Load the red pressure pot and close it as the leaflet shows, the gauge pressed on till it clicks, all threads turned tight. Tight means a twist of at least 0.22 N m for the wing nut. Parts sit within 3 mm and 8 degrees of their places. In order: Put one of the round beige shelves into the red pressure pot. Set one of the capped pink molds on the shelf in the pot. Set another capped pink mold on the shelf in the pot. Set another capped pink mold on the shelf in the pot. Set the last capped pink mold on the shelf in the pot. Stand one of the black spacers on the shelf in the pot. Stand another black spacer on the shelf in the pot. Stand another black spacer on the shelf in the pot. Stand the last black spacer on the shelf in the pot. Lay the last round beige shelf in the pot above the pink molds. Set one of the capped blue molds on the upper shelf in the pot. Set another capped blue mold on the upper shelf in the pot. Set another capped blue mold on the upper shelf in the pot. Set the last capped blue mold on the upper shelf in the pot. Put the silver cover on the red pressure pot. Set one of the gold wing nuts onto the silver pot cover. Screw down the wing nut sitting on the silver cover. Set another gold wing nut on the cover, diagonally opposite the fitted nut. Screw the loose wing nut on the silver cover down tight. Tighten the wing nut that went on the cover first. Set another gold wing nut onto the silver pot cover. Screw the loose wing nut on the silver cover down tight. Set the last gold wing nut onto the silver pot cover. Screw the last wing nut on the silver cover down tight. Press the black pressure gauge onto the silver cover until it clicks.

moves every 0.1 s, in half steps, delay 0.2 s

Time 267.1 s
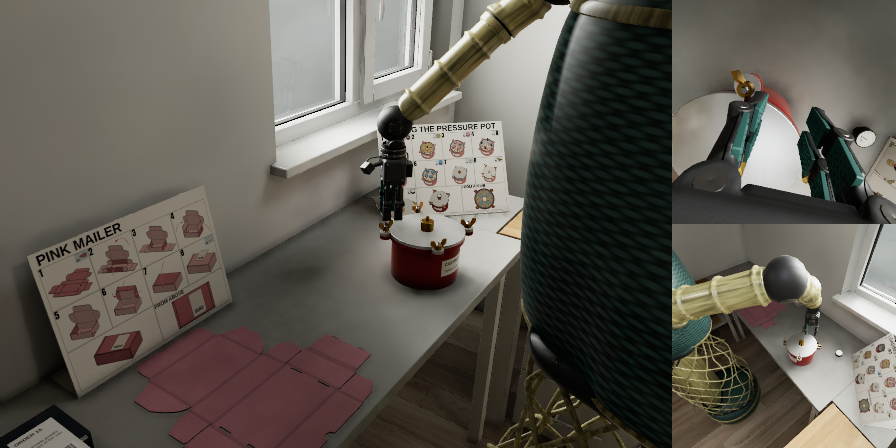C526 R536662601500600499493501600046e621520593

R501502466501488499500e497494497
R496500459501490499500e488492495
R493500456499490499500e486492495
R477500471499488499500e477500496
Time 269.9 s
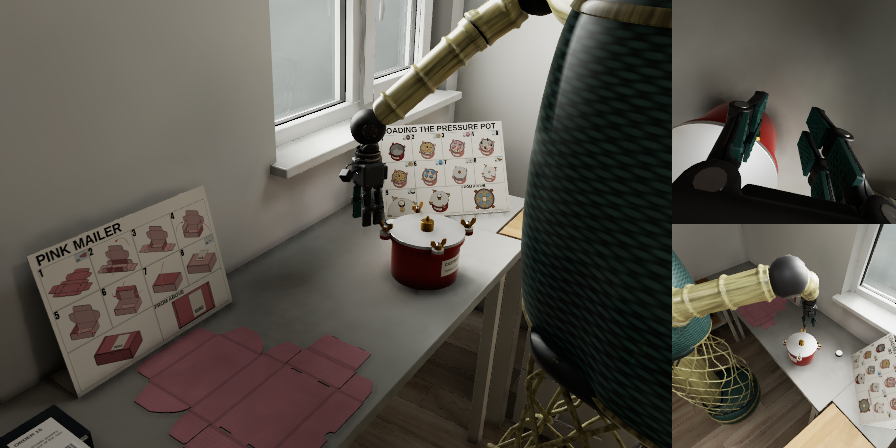C526 R518662595501600499461501592046e609525591

R559500524500488500500
R570500536500490500500
R556498524500490500500
R533500503500488500500
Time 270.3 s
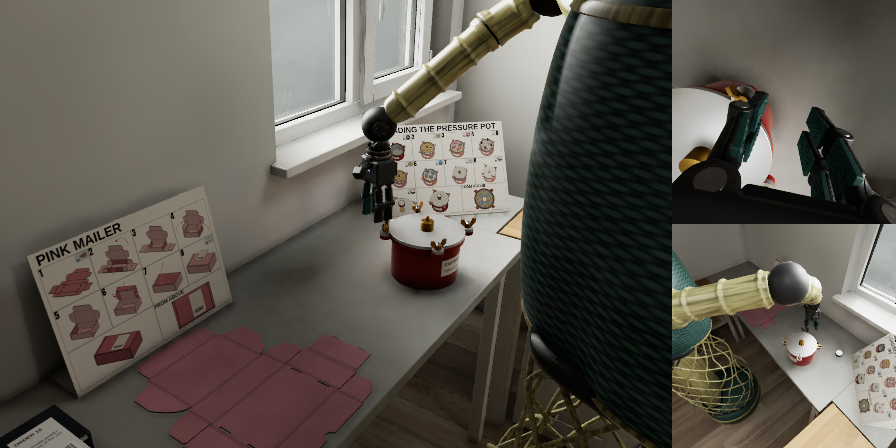C526 R527662601500600499453501588046e617526593

R519500482500488500500e519498503
R517500469500488500500e514496502
R514500461500488500500e506492500
R506500460500488500500
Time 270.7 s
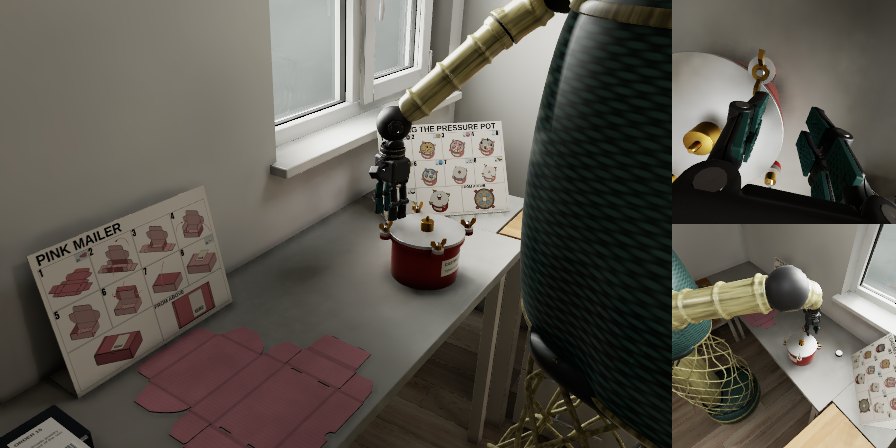C526 R534662601500600499446500584046e625524594

R485500465499490499500
R462498471499490499500
R440500456500488500500e446508489
R430500443500488500500e440508486
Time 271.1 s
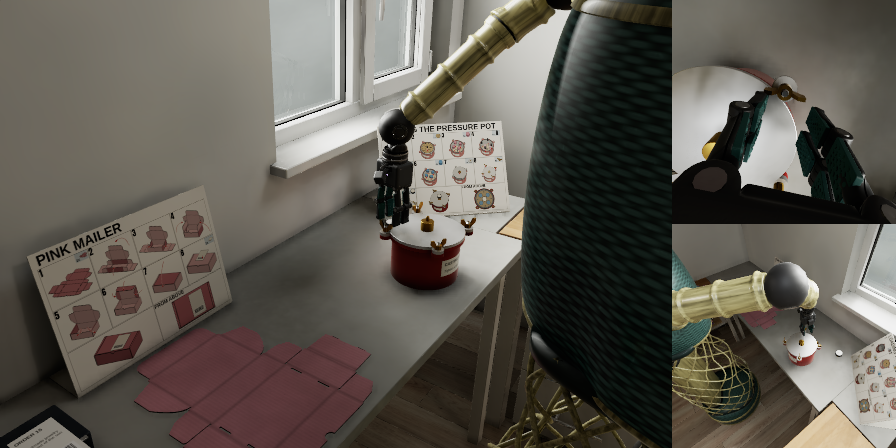C526 R534662593500600499439501579046e624522594

R445500459500488500500e451508488
R465498485500490500500e471506493
R475500507500490500500e487514499
R474500520500488500500
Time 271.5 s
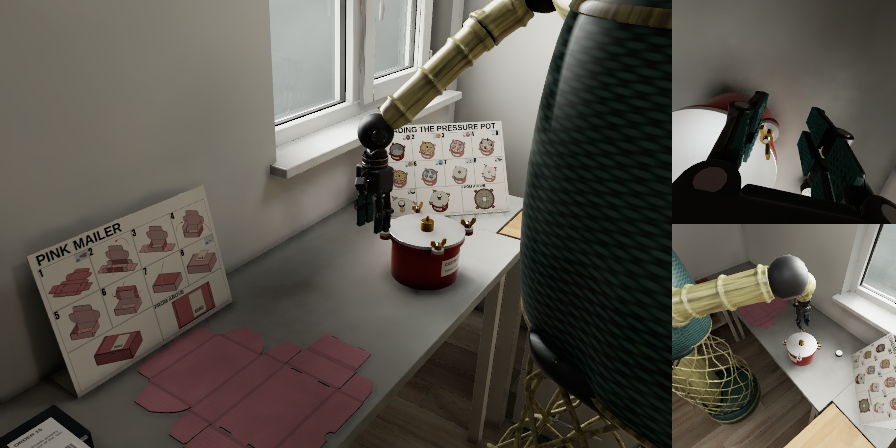C526 R521663584500600499432501573046e612524591

R475500531500488500500
R478500534500488500500
R502500531501488501500
R527500530501490501500
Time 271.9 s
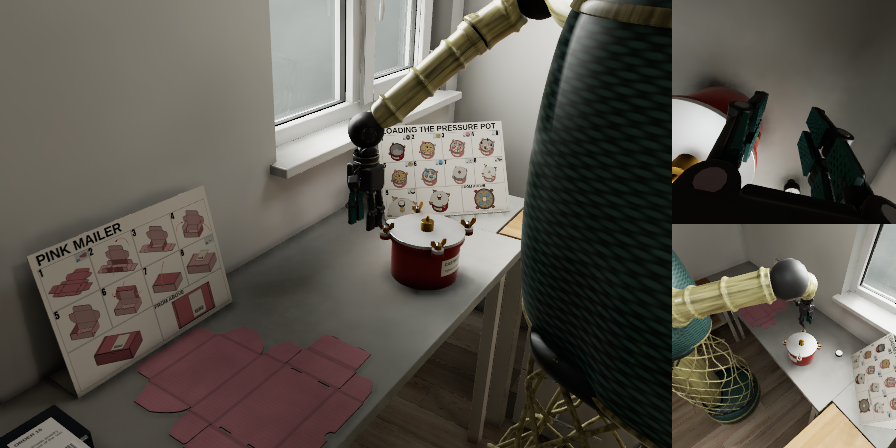C526 R516663589501600499426501567046e609527591

R546498547500490500500e550506516
R551498562500488500500e559512518
R542502549500488500500
R526502518500488500500
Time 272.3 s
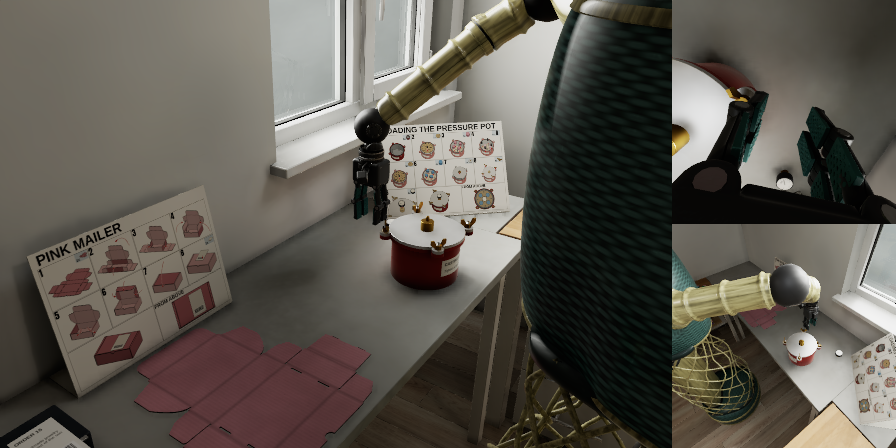C526 R522662598501600499420501561046e615528593

R521498492500488500500
R527498479500488500500
R530498470500488500500
R524500465500490500500
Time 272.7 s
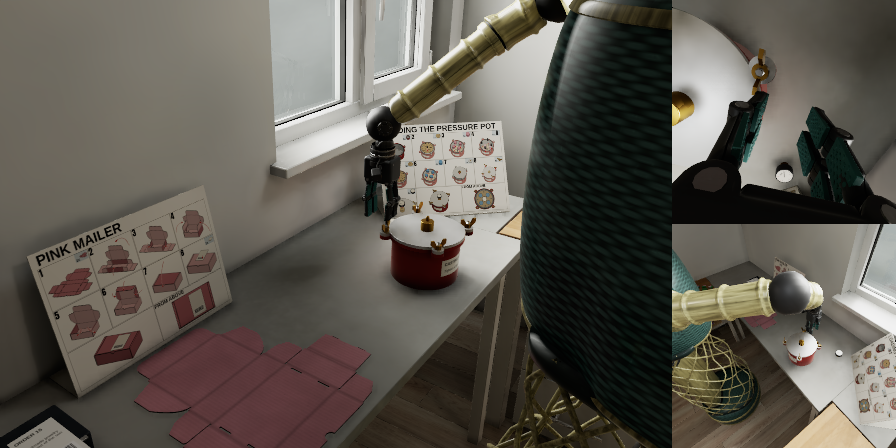C526 R528663601500600499415500553046e622529595

R495500452501490499500e487494496
R469500442500486497500
R481504456499478499500
R503506476500464500500
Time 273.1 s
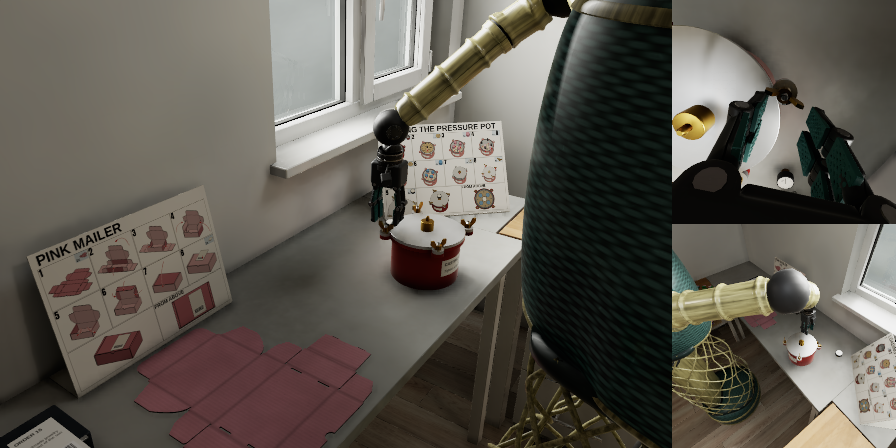C526 R531663593500600500411500546046e624526595

R512504495500440500500e514508505
R507502501499426499500e516514506
R500500500499450499500
R497500497500482500500
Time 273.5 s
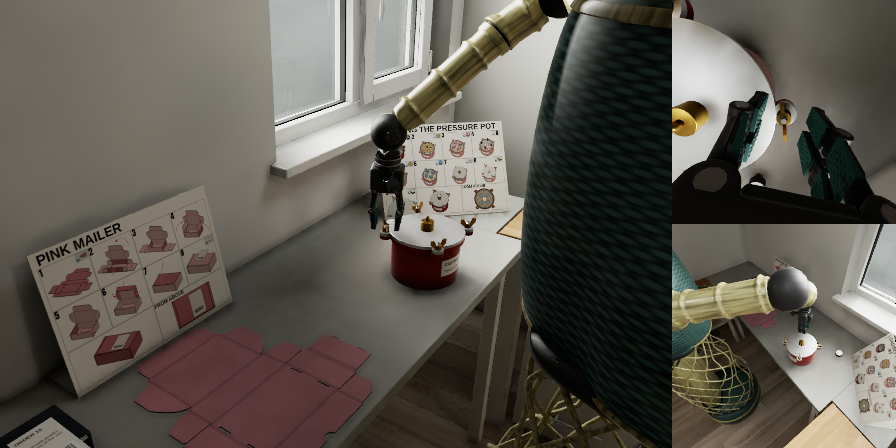C526 R531664588501600500401501512046e622527594

hold
R501500499500500500460
R501500501500500500460
R501500501500502500460
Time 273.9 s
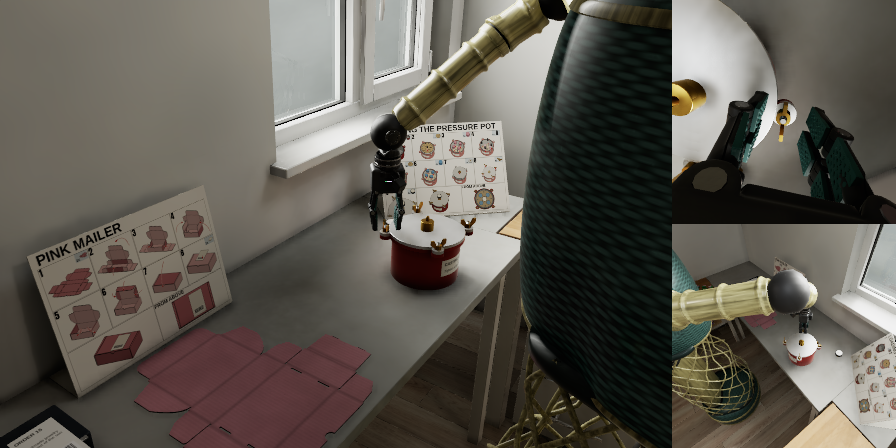C526 R530664588501600500400501496046e623528595

R500500500500502500475
R500500497
R501500499
R501498499500506500500
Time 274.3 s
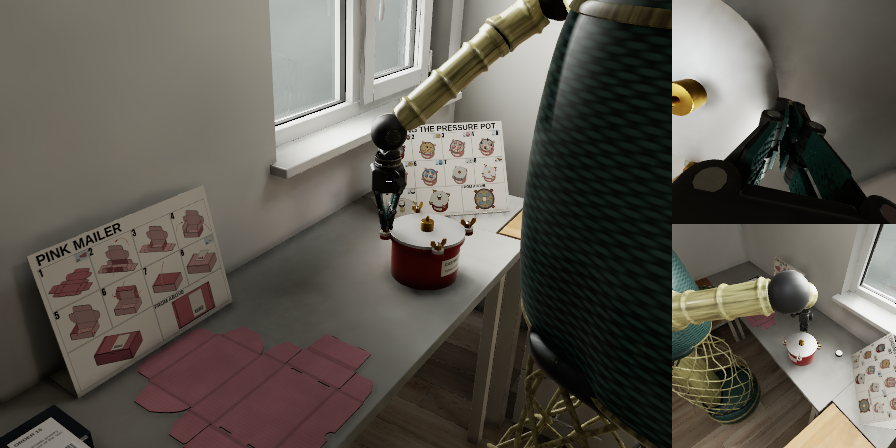C526 R530664588501600500400501497004e623528595

R500498497500542500500e496498499
R500498497500582500500
R499500499499600501500e488486495
R499498499500602500500e487484494
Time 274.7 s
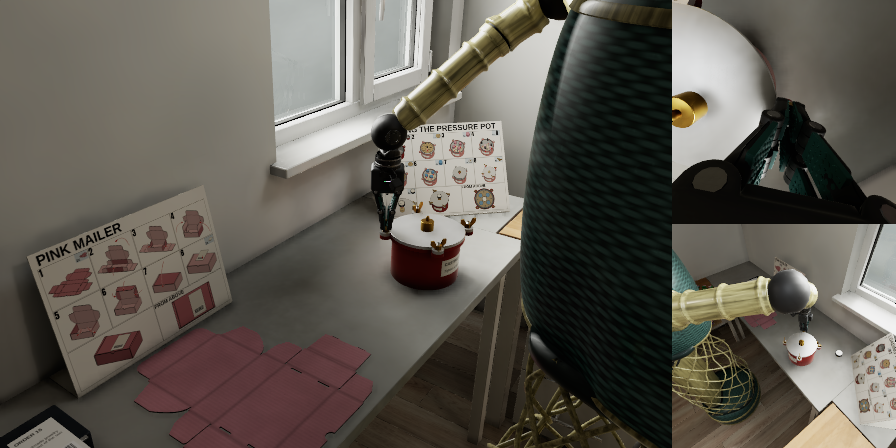C526 R530664588501600500402501518003e623528595

R499498499500602500500
R499498499501602501500e485482492
R499498499501574501500
R497498500500534500500
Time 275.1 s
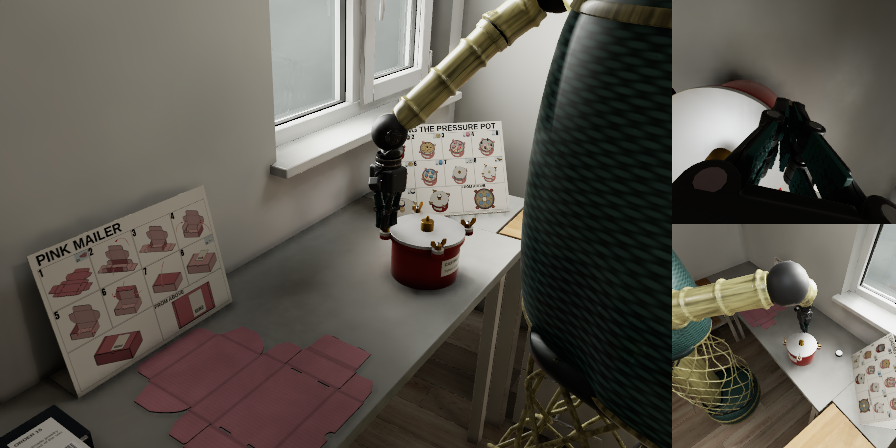C526 R531664588500600499442501581003e619524593

hold
hold
R496498499501504501510
hold
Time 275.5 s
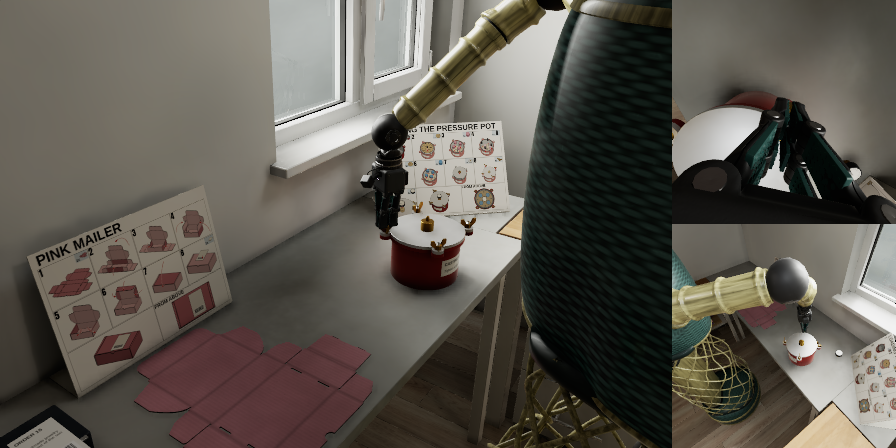C526 R531664588501600499461501592003e618523593

hold
R500500500
R501496501
R503480500
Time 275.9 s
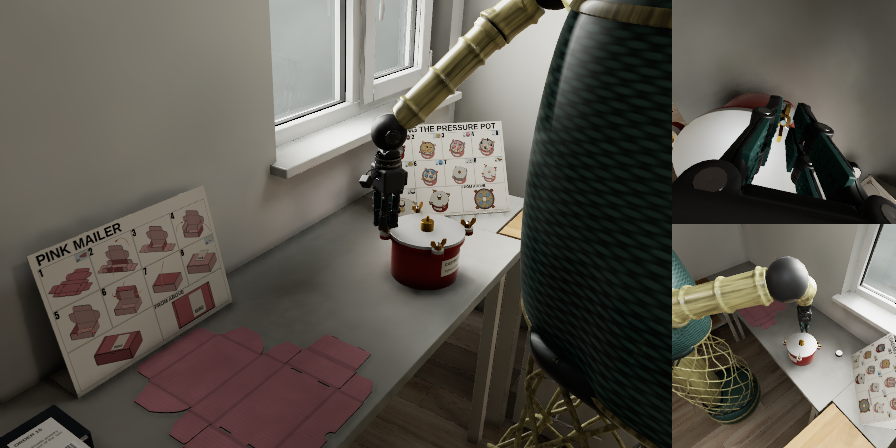C526 R530664588500600500462500593016e618522593

R502464504
R502448515
R506450535499500499540
R509478562e534510510
